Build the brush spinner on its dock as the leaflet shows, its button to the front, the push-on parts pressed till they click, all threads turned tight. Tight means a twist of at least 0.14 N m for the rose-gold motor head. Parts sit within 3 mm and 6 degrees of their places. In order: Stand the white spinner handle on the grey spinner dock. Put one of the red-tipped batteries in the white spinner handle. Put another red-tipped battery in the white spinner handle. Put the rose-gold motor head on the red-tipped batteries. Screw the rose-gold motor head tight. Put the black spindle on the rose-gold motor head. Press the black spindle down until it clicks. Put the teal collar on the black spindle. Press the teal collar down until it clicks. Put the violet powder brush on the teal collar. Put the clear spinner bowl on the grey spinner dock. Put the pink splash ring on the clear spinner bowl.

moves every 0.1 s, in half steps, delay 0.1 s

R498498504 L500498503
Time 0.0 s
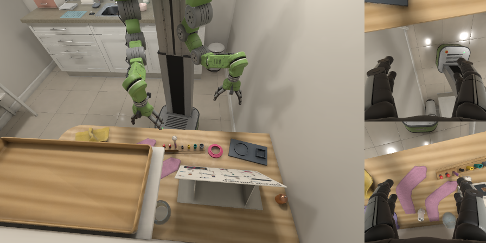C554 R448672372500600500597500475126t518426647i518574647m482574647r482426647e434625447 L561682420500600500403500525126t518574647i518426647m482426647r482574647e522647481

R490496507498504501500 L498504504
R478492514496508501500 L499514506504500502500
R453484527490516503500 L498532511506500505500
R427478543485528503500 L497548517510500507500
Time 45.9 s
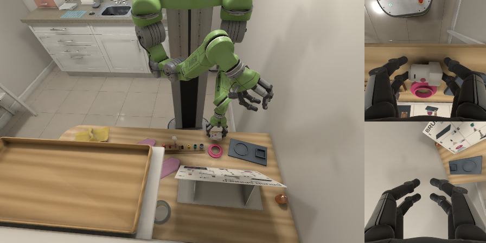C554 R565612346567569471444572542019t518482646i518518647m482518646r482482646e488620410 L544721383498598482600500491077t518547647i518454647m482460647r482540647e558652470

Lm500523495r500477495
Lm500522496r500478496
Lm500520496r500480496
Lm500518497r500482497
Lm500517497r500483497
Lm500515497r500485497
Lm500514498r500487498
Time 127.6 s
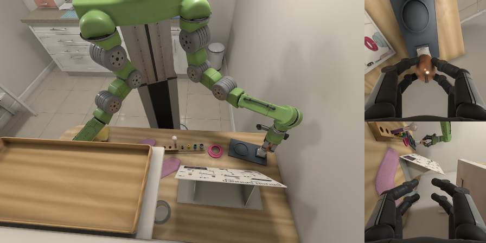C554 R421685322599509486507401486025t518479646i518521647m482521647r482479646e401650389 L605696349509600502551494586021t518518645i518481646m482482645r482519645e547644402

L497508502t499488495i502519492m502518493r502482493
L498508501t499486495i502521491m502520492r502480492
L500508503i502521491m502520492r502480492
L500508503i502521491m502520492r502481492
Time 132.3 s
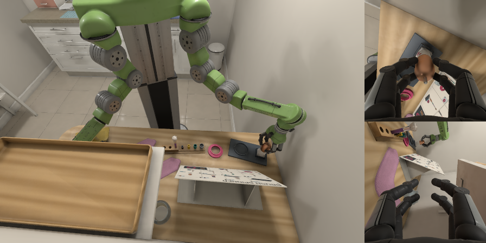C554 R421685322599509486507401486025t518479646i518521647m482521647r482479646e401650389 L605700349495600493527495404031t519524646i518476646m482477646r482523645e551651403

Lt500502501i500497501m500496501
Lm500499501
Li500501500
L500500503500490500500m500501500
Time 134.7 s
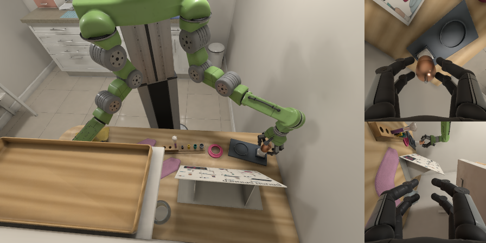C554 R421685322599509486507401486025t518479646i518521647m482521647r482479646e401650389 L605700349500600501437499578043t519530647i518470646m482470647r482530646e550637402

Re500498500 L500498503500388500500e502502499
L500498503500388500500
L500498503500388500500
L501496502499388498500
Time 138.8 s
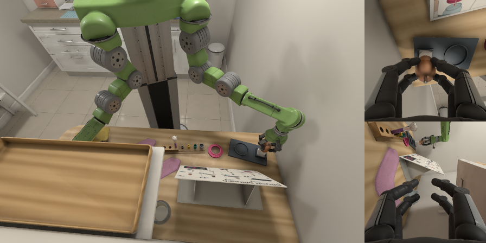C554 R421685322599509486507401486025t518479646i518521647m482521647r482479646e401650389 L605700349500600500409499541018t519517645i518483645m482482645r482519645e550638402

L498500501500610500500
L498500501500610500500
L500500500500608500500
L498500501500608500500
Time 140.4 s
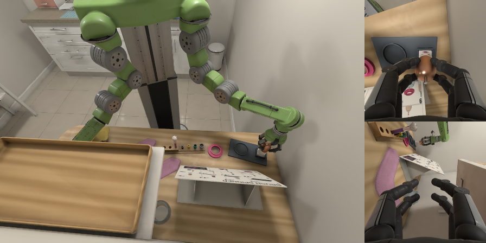C554 R421685322599509486507401486025t518479646i518521647m482521647r482479646e401650389 L605700349501600500590499457018t519517645i518483645m482482645r482519645e550650402

L500500503500598500500
L500498503500578500500
L498498501500552500500
L498498501498524501500
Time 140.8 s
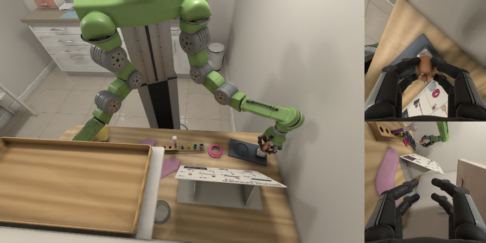C554 R421685322599509486507401486025t518479646i518521647m482521647r482479646e401650389 L605700349500600500546500411018t519517645i518483645m482482645r482519645e550652402

hold
L500498503500500500500
hold
Lt499489496i501517493m501518493r501483494
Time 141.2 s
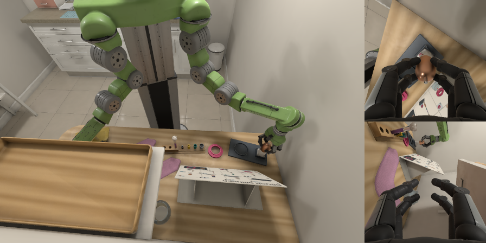C554 R421685322599509486507401486025t518479646i518521647m482521647r482479646e401650389 L605700349500600500540500409018t519517645i518483645m482482645r482519645e550652402

Lt500499500i500502500m500502500r500498500
Lt500501500i500499500m500499500r500501500
L498500501t500501500i500499500m500499500r500501500
Lt500501499i500499499m500499499r500501499
Lt500502500i500498500m500498500r500502500
Lt499509500i500491500m500492500r500508500
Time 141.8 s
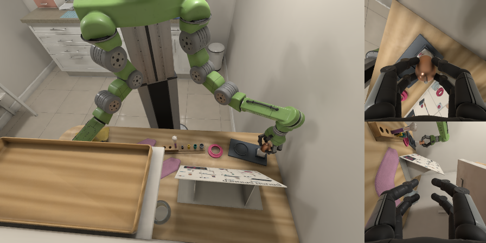C554 R421685322599509486507401486025t518479646i518521647m482521647r482479646e401650389 L605700349500600500541500409023t519520645i518480645m482479645r482522645e550652402

Lt499511501i500489501m500490501r500510501
Li500491501m500492501r500507501
Lt500503501i500496501m500497501r500503501
hold
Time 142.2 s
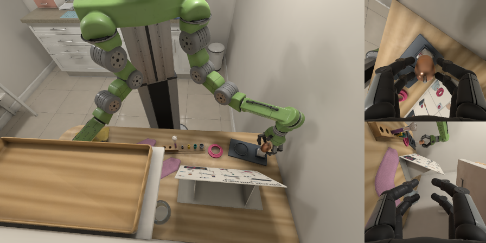C554 R421685322599509486507401486025t518479646i518521647m482521647r482479646e401650389 L605701349500600500541500409044t518530646i518470646m482470646r482530646e550652402

hold
L500498503500490500500
L500498503500470500500
L498498501500444500500
L498498501500416500500
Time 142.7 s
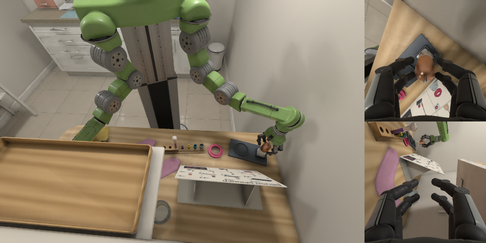C554 R421685322599509486507401486025t518479646i518521647m482521647r482479646e401650389 L605700349500600500549500413044t519530646i518470646m482470647r482530647e550652402

L498498501500398500500
L498498501500392500500
L498498501500392500500
L498498501500392500500
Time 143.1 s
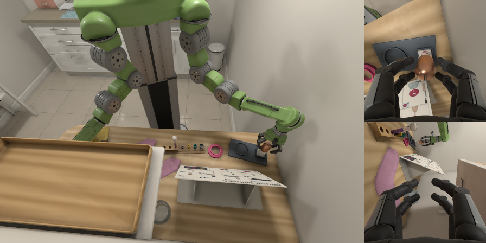C554 R421685322599509486507401486025t518479646i518521647m482521647r482479646e401650389 L605700349500600500593500464044t519530646i518470646m482470647r482530647e550649402

L498498501500392500500
L500498503502392499500
L501498502500392500500
L500498500500392500500
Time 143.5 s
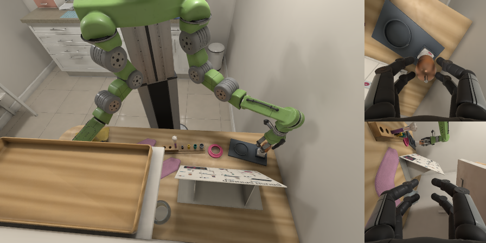C554 R421685322599509486507401486025t518479646i518521647m482521647r482479646e401650389 L605700349500600500592500540044t519530646i518470646m482470647r482530647e550645402

L498498501500392500500e500490497
L498498501500392500500
L500498503499392498500
L500498503500392500500
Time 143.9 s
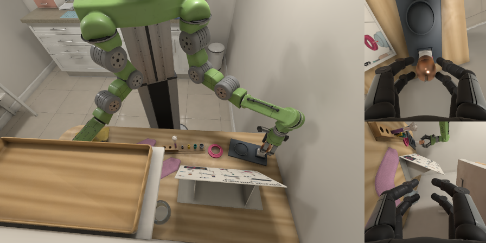C554 R421685322599509486507401486025t518479646i518521647m482521647r482479646e401650389 L605700348500600500536500593044t519530646i518470646m482470647r482530647e550643402

L498498501500392500500
L501496502500392500500
L501498502500392500500
Re500498500 L500498503500390500500e502498499
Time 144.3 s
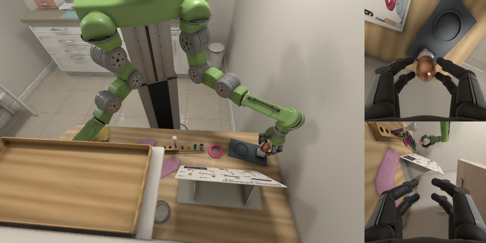C554 R421685322599509486507401486025t518479646i518521647m482521647r482479646e401650389 L605700349500600501460499592044t519530646i518470646m482470647r482530647e550638402

L500498503500392500500
L500500503500392500500
L498498501500392500500
L500498503500392500500
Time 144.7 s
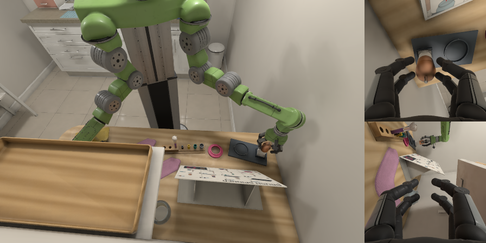C554 R421685322599509486507401486025t518479646i518521647m482521647r482479646e401649389 L605700349499600501407499536044t519530646i518470646m482470647r482530647e550636402

L500498503500392500500
L500498503502392499500
L500498503502392499500
L498498501499392498500
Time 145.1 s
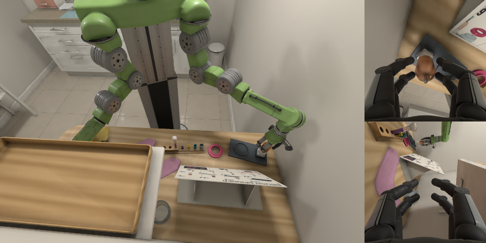C554 R421685322599509486507401486025t518479646i518521647m482521647r482479646e401649389 L605700349499600500409499459044t519530646i518470646m482470647r482530647e550632402

L498498501499400498500
L498500504500422500500
L500498503500448500500
L498498501500476500500
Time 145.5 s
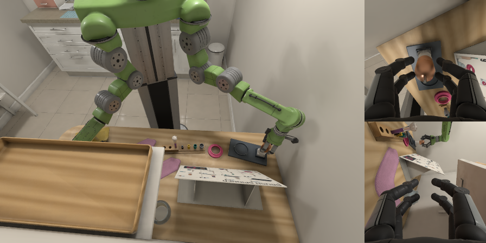C554 R421685322599509486507401486025t518479646i518521647m482521647r482479646e401649389 L605700349499600500456499410044t519530646i518470646m482470647r482530647e550631402

hold
hold
hold
Lt500495500i500504500m500505500r500495500
Lt500490500i500510500m500511500r500489500
